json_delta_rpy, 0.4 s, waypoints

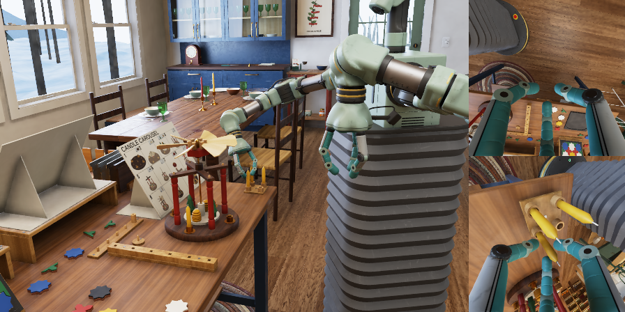R 454 -339 78, -22 47 -86, -37 77 52, 28, tips 0 -23 147, 18 11 147, -18 11 147. L 326 443 360, 1 0 -100, -27 96 -1, 30, tips 0 23 147, 20 -11 146, -20 -11 147. Base. Camera 646 1294 672, -8 -95 -30, -99 10 -3

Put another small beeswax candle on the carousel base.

{"right": {"position": {"x": -0.1, "y": -0.2, "z": 0.0}, "rotation": {"roll": 0.0, "pitch": 0.1, "yaw": 0.1}, "grip": 0.13, "thumb": {"thumb_x": 0.0, "thumb_y": -0.2, "thumb_z": -0.1}, "index": {"index_x": -6.3, "index_y": -3.7, "index_z": 0.5}, "middle": {"middle_x": 6.3, "middle_y": -3.7, "middle_z": 0.4}}, "left": {"position": {"x": 0.1, "y": 0.0, "z": 0.0}, "thumb": {"thumb_x": 0.0, "thumb_y": 0.8, "thumb_z": 0.0}, "index": {"index_x": 0.6, "index_y": -0.6, "index_z": 0.8}, "middle": {"middle_x": 0.0, "middle_y": -0.1, "middle_z": 0.0}}, "base": {"forward": 0.0, "left": -0.1, "turn_left": 0.0}}
